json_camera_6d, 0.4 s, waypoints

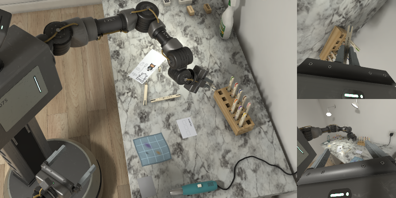R -220 185 1147, 56 -65 51, 83 45 -33, 110. L 272 -69 1686, 70 17 70, 46 -85 -25, 15. Camera 2272, 1 -55 -84
{"right": {"position": [-0.220, 0.185, 1.147], "rotation": [0.015, -0.611, -0.792, 0.829, 0.450, -0.332], "gripper": 0.110}, "left": {"position": [0.272, -0.069, 1.686], "rotation": [-0.551, -0.495, 0.672, 0.457, -0.853, -0.253], "gripper": 0.015}}

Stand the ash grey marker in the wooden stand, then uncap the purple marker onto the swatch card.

{"right": {"position": [-0.220, 0.185, 1.147], "rotation": [0.015, -0.611, -0.792, 0.829, 0.450, -0.332], "gripper": 0.110}, "left": {"position": [0.307, -0.061, 1.670], "rotation": [-0.678, 0.065, 0.732, 0.044, -0.991, 0.128], "gripper": 0.000}}
